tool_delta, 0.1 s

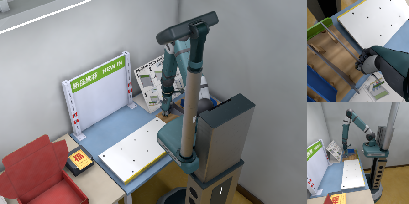R 109 1380 1448, 40 80 45, -53 60 -60, 0, tips 18 59 115, 23 62 91, 5 64 95. Base. Camera 1466, 0 68 74, 100 0 0

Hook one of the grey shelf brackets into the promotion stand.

R500499499500500500500t500503497i500499501m500499501 B500500500
